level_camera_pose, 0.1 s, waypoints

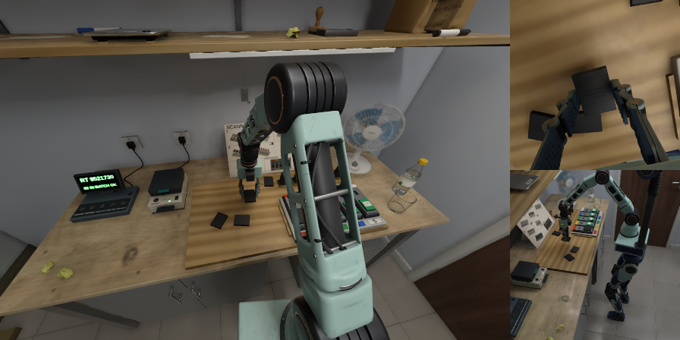R -24 595 507, -1 100 1, 99 1 12, 49. Base. Camera 703, 0 67 75, 100 0 0
R494649377499600501599501512049 B500500500

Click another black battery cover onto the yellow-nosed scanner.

R512647372500600500599500514038
